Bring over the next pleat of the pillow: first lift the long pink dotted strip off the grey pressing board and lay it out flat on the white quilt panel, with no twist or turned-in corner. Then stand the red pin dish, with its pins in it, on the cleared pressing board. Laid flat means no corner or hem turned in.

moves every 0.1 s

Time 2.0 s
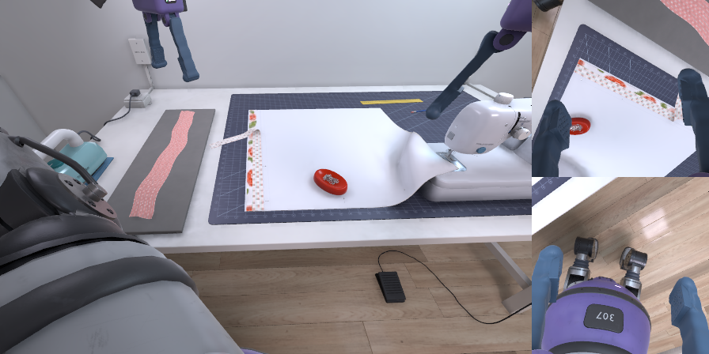C541 R568533309500600500573500432100e603497239 L460536369500600500427500568100e401494317

hold
R500498500 L500498500
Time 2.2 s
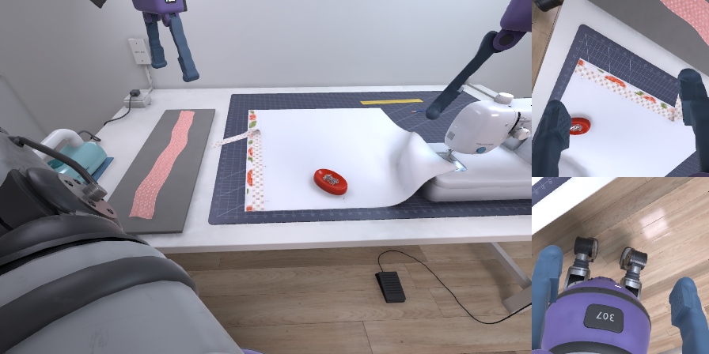C541 R568533309500600500573500432100e603497239 L460536369500600500427500568100e401494317

R500493500e500493500 L500493500e500493500
R500485500e500485500 L500486500e500485500
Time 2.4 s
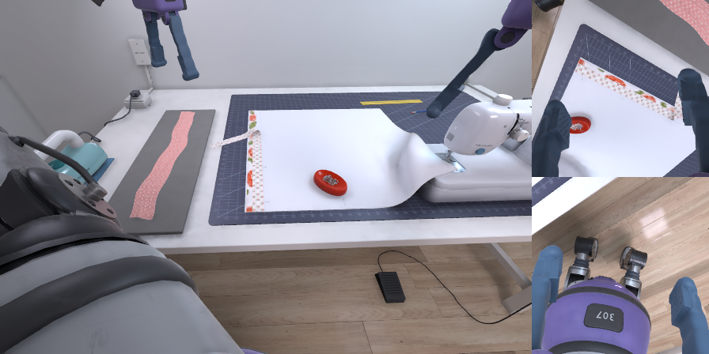C541 R568533309500600500573500432100e603498239 L460536369500600500427500568100e401495317

R500479500e500480500 L500479500e500480500
R500475500e499478500 L500475500e501478500
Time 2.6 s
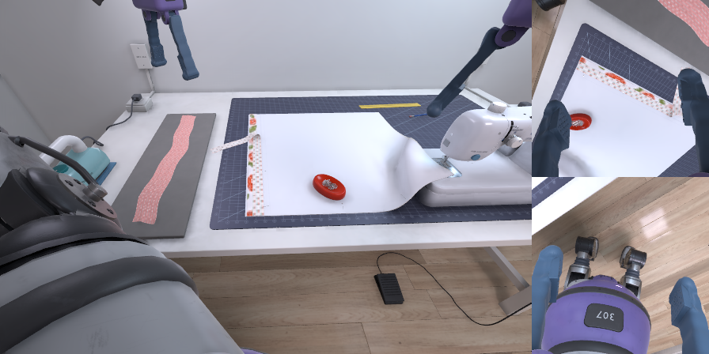C541 R568532309500600500573500432100e603498239 L460535369500600500427500568100e401495317

R500476500e499478500 L500476500e501478500
R500479500e500479500 L500479500e500479500
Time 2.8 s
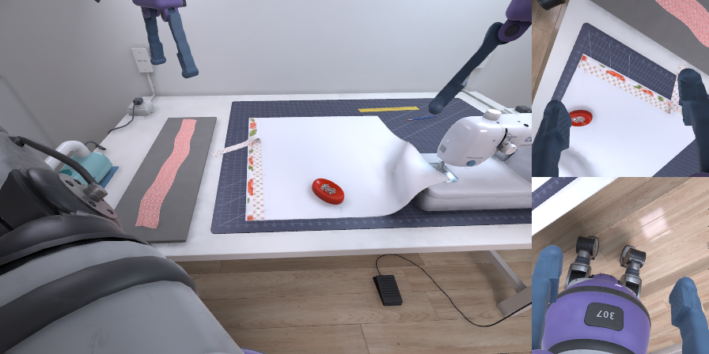C541 R568532309500600500573500432100e602498239 L460534369500600500427500568100e402495317

R500480500e500479500 L500479500e500479500
R500480500e500479500 L500480500e500479500
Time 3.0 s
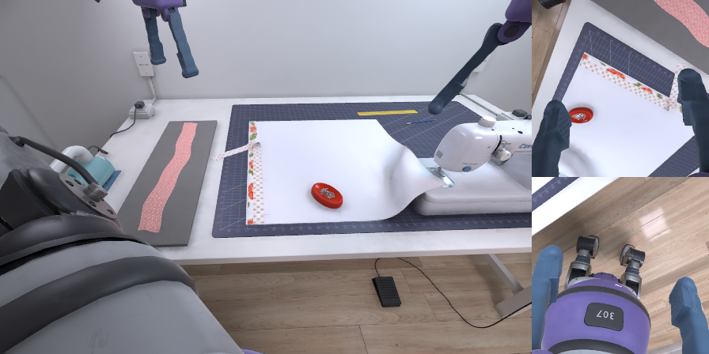C541 R568532309500600500573500432100e602498239 L460534369500600500427500568100e402495317

R500479500e500479500 L500479500e500479500
R500479500e500479500 L500479500e500479500
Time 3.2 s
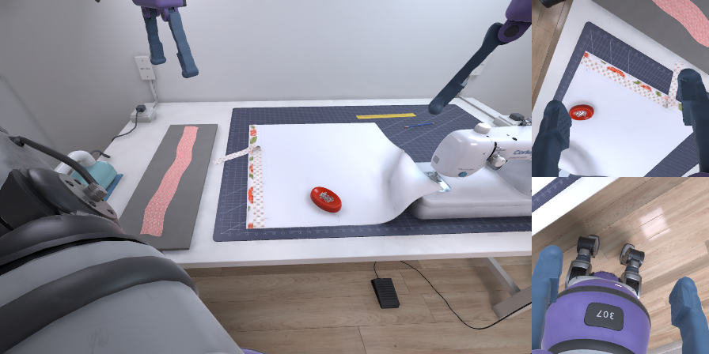C541 R568532309500600500573500432100e602498239 L460534369500600500427500568100e402495317

R500480500e500480500 L500480500e500480500
R500481500e500481500 L500481500e500481500
